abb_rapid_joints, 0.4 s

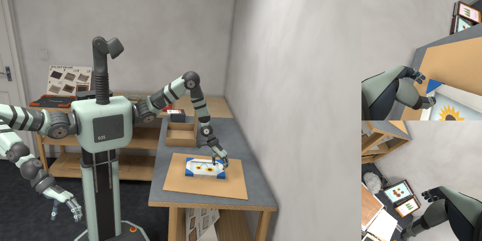R joints 158 61 6 125 11 1 -97, 480 -263 159, 35 -5 -94, 59 78 18, 81, tips 13 -10 103, 18 89 104, 3 90 105, -11 90 102. L joints 146 31 -53 121 -27 18 -32, 349 519 74, -3 5 -100, -91 -42 0, 45, tips 13 -12 105, 20 -70 106, 5 -69 106, -9 -34 55. Torso joints 741. Base. Camera 1278 -325 831, -78 49 -38, 51 86 5
T_ROB_R: MoveAbsJ [158.5,61.0,6.5,124.9,11.4,0.6,-96.8], vmax, fine, tool0;
T_ROB_R: g_MoveTo 80.6;
T_ROB_R: Set_thumb [12.5,-10.4,103.3];
T_ROB_R: Set_index [17.7,89.0,104.3];
T_ROB_R: Set_middle [3.3,89.6,105.3];
T_ROB_R: Set_ring [-10.5,89.9,102.2];
T_ROB_L: MoveAbsJ [145.7,31.5,-52.6,120.8,-27.5,18.4,-32.0], vmax, fine, tool0;
T_ROB_L: g_MoveTo 45.2;
T_ROB_L: Set_thumb [12.6,-11.8,104.6];
T_ROB_L: Set_index [20.0,-70.1,106.1];
T_ROB_L: Set_middle [5.3,-69.0,106.0];
T_ROB_L: Set_ring [-8.8,-33.6,55.2];
Set_torso [740.7];
Set_base [0.0,0.0,0.0];

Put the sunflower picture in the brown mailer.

T_ROB_R: MoveAbsJ [158.1,61.0,6.6,124.7,11.2,0.6,-96.9], vmax, fine, tool0;
T_ROB_L: MoveAbsJ [142.7,30.1,-43.6,133.8,-12.5,51.4,-6.2], vmax, fine, tool0;
T_ROB_L: g_MoveTo 42.5;
T_ROB_L: Set_thumb [11.9,-12.4,104.6];
T_ROB_L: Set_index [19.5,-67.3,105.6];
T_ROB_L: Set_middle [5.0,-66.9,105.0];
T_ROB_L: Set_ring [-8.8,-33.6,55.3];
